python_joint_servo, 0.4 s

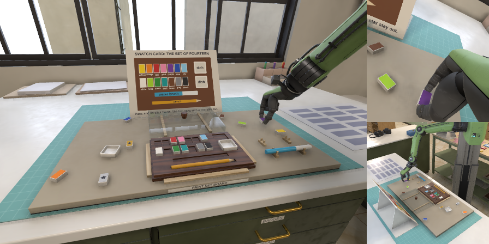R joints -55 75 81 -20 131, 252 -643 59, 14 6 -99, 48 -88 1, 15, tips 15 25 124, 15 65 125, 7 45 63, -10 42 57. Torso joints 884. Camera 210 38 337, 44 -78 -44, -87 -50 1
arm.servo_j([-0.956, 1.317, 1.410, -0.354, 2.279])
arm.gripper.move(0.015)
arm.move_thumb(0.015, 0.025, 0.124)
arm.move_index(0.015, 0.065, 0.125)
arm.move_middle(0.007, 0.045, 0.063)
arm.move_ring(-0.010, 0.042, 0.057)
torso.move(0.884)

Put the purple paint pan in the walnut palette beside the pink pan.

arm.servo_j([-0.955, 1.317, 1.412, -0.357, 2.278])
arm.gripper.move(0.001)
arm.move_thumb(0.016, 0.039, 0.121)
arm.move_index(0.017, 0.052, 0.121)
arm.move_middle(0.007, 0.044, 0.064)
